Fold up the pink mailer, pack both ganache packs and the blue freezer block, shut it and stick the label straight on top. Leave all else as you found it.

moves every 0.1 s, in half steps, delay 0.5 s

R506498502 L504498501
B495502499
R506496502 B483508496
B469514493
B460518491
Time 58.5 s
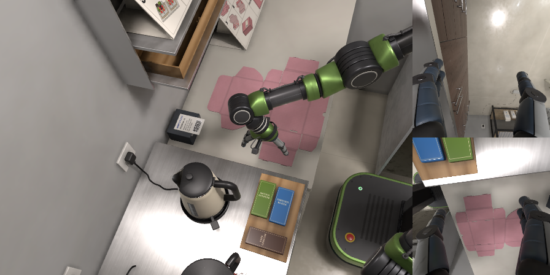C561 R504791392500600500406500535126t500425646i512574647m488574647e570713413 L526792217500600500594500465126t500575645i512426647m488426647e572742284

B460518492
B468515493
B482508496
hold
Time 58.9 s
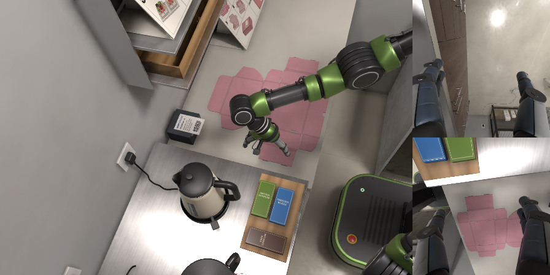C561 R506792391501600500407501536126t500425646i512574647m488574647e572712411 L528791216501600500593499464126t500575645i512426647m488426647e574742282

hold
hold
L502498501
hold
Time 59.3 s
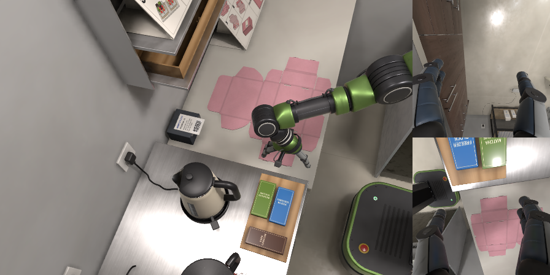C561 R522790379500600501407499538126t500425646i512574647m488574647e586713401 L539792203499600501593501462126t500575645i512426647m488426647e584742271

hold
hold
hold
hold
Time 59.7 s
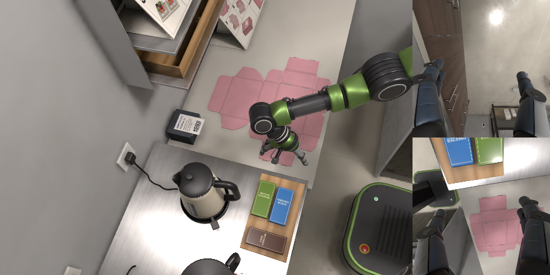C561 R519792383501600500407501538126t500425646i512574647m488574647e587712401 L536791207501600500592499462126t500575645i512426647m488426647e584742271

hold
hold
hold
E489500
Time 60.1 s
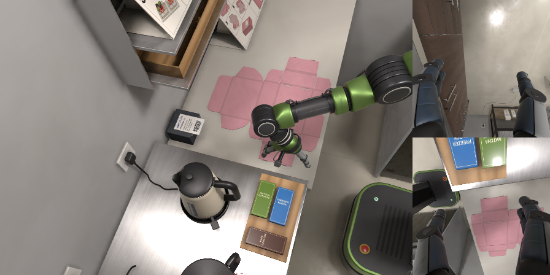C561 R521791381500600500407500538126t500425646i512574647m488574647e587712400 L538792205500600501593500462126t500575645i512426647m488426647e585742270

E464501
E430502
E397502
E374502
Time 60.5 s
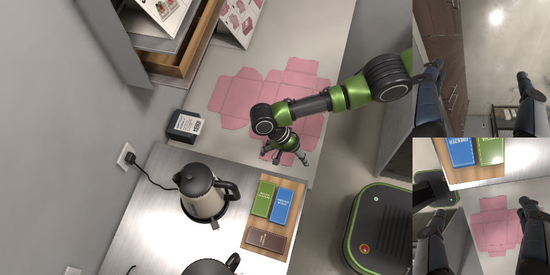C561 R520791382501600500407500538126t500425646i512574647m488574647e587712400 L537791206500600500593500462126t500575645i512426647m488426647e584742271

E366502
E374503
E397502
L503498501 E432502
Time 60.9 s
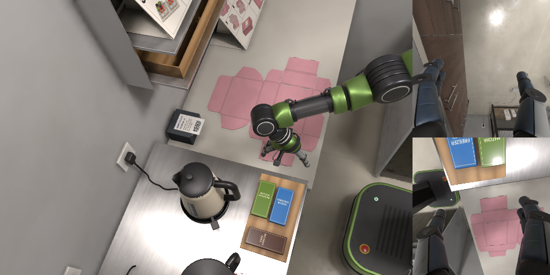C561 R520791381500600500407500538126t500425646i512574647m488574647e587713400 L537792205500600500593500462126t500575645i512426647m488426647e585742271

hold
hold
hold
hold
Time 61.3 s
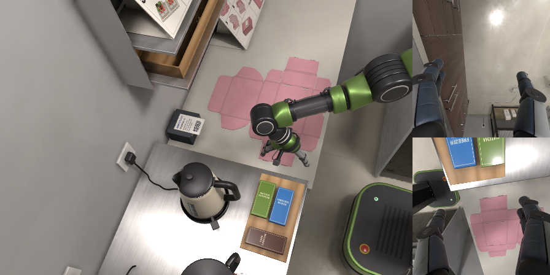C561 R520791382500600500407500538126t500425646i512574647m488574647e587713400 L537791206500600500593500462126t500575645i512426647m488426647e585742271

hold
hold
R486506528499514508500 L501494532484500519500
R467514554499528518500 L498490561469502540500
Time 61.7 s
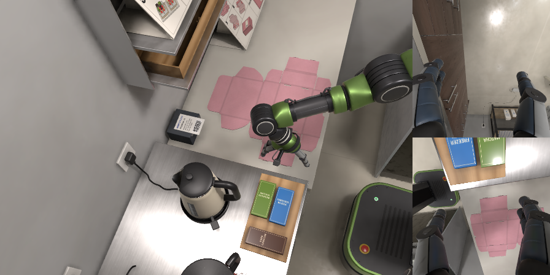C561 R520791381500600500407500538126t500425646i512574647m488574647e587713400 L537792206500600500593500462126t500575645i512426647m488426647e584741271

R453518579498538524500 L497486594460502554500
R449516597497546530500 L492476622462500563500
R447514611496552532500 L488472650468496568500
R450512618495558534500 L485470662481496569500
R456506623494560532500 L483472666491498566500
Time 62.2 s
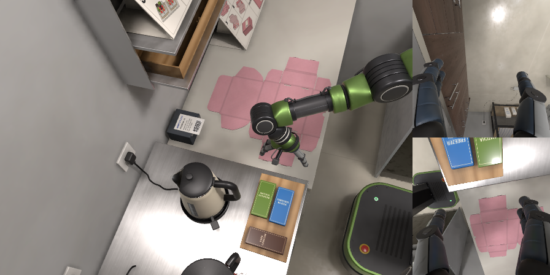C561 R518792383498600500409498542126t500425646i512574647m488574647e587713401 L536791208495600496592503462126t500575645i512426647m488426647e586743272

R464500628492560530500 L481472665500498562500
R473494629494560529500 L480474666508500559500
R482490632493560528500 L480472666518500556500
R489488634492560526500 L478474667524502554500
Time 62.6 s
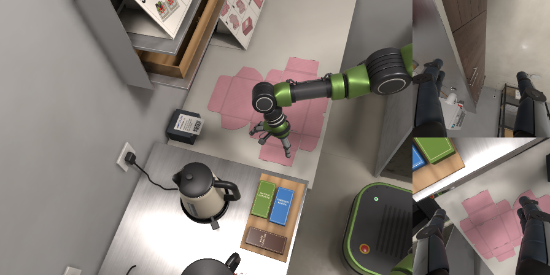C561 R507795404479598502430483569126t500425646i512574647m488574647e592722413 L533787233454585473585533459126t500575645i512426647m488426647e613759300

R497486636489560525500 L478474667531502549500
R505484635488560524500 L478478667536504543500
R513482634488560524500 L478480667543504538500
R518478633487560522500 L477484665548504535500
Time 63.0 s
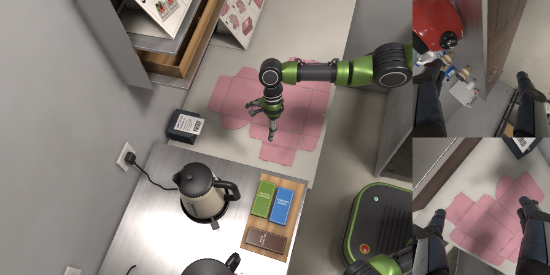C561 R501795424465593508459477588126t500425646i512574647m488574647e597728421 L529782258430566473571558460126t500575645i512426647m488426647e629761311

R525478633485560521500 L475488666552502531500
R531480634485558521500 L475492666558502525500
R535480633483558520500 L475494666560500518500
R539480632481558521500 L474496668563500511500
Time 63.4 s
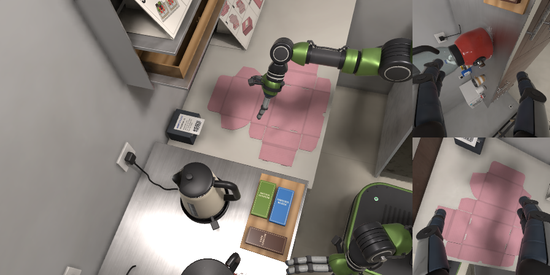C561 R500793448456589516498481598126t500425646i512574647m488574647e606735430 L525777288414548484551582473126t500575645i512426647m488426647e646759312

R545480633480558520500 L475500669564498506500
R551482631480556520500 L475504669566496499500
R555482630480556520500 L475508669567492493500
R554484619481552519500 L474510668567490486500
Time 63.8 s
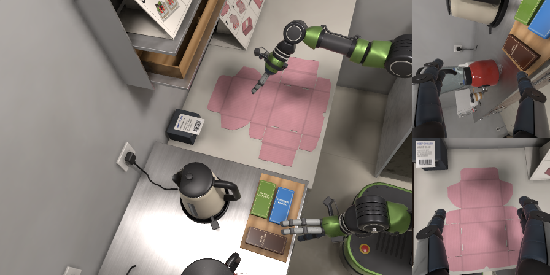C561 R505789472453585525535492593126t500425646i512574647m488574647e614739437 L520775318406535497535594502126t500575645i512426647m488426647e650758306

R539490578487536512500 L474512668566488479500
L474512668567486473500
L474514668565484467500
R500498497 L473516666563482461500
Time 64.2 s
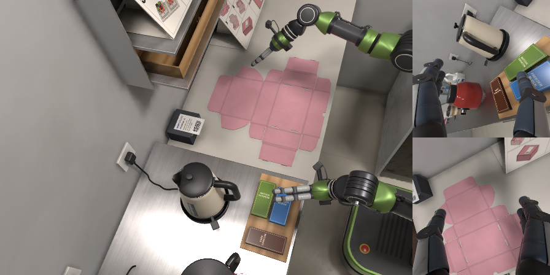C561 R512786496453583531566510575126t500425646i512574647m488574647e621742443 L515775348405532506532587538126t500575645i512426647m488426647e642759303

L473516666561480455500
L473516666558478450500
L471514667553476444500
L471514667550474439500
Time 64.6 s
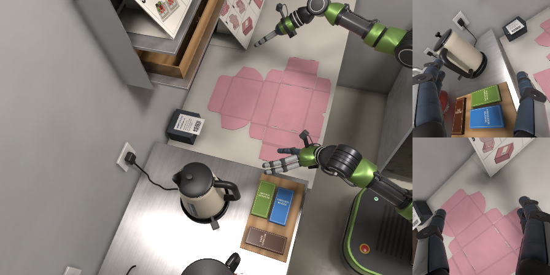C561 R519785510454582534578520559126t500425646i512574647m488574647e626743446 L510778382410542512536556575126t500575645i512426647m488426647e623761312

L471512667546472434500
L473512653539472435500
L483506602526482454500
L494500546
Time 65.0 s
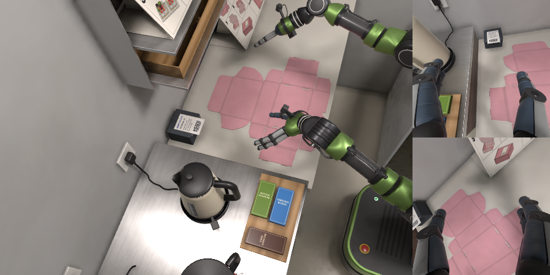C561 R518785509454582534578520559126t500425646i512574647m488574647e626743446 L505782411423561518534515593126t500575645i512426647m488426647e606757327

hold
R504494495 L503496498503500498500
hold
hold
